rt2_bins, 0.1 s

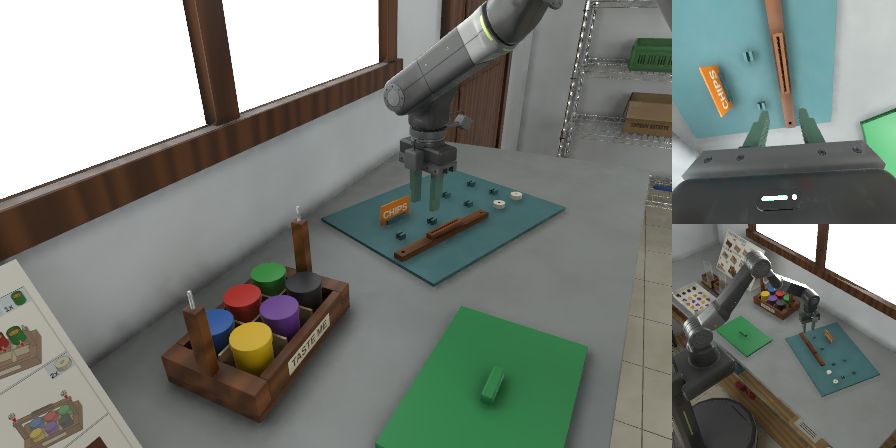R 623 -214 116, 0 1 -100, -92 38 0, 42. Base. Camera 299 574 526, 50 -72 -48, -84 -54 -5

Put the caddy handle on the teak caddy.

0 122 115 116 128 128 132 157 128 128 128
